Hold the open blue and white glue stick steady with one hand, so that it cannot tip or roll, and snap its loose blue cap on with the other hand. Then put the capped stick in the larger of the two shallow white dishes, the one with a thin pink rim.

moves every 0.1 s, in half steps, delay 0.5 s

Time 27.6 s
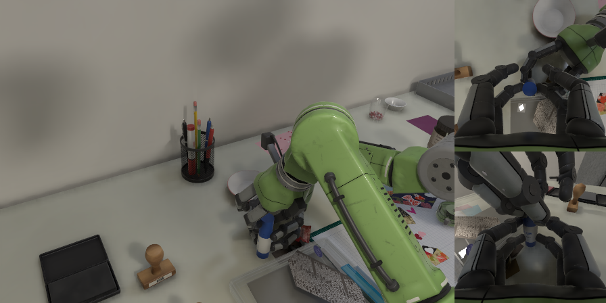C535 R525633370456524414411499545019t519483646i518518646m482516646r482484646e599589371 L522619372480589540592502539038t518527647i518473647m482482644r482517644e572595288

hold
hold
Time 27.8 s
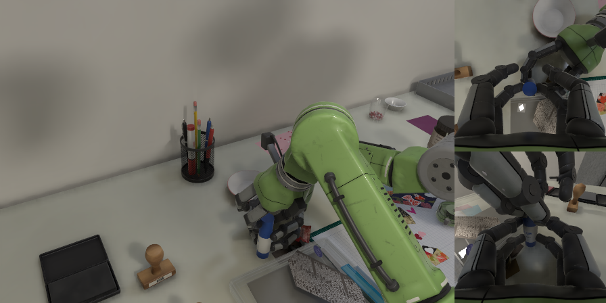C535 R525633370456524414411499545019t519483646i518518646m482516646r482484646e599589371 L522619372480589540592502539038t518527647i518473647m482482644r482517644e572595288

hold
Lm500491499r500508499
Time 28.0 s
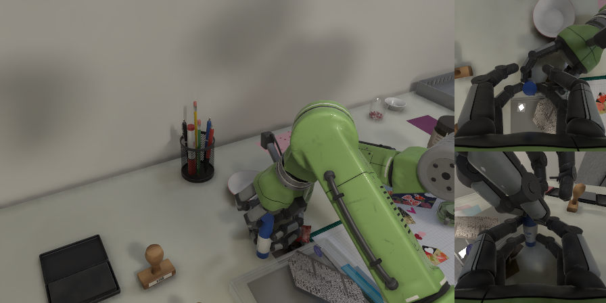C535 R525633370456524413411499545019t519483646i518518646m482516646r482484646e599589370 L522619372481590540592502539038t518527647i518473647m482482644r482517645e572595288

Lm500493499r500507498
Lm500494498
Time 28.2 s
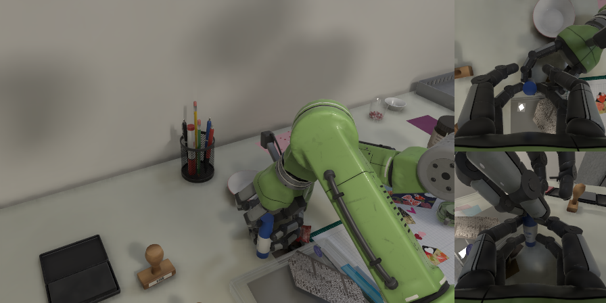C535 R525633370456524413411499545019t519483646i518518646m482516646r482484646e599589370 L522618372481590540592502539038t518527647i518473647m482482645r482517645e572595288

Lm500490500r500510500
Lm500493502r500508502
Lm500496503r500505503
hold
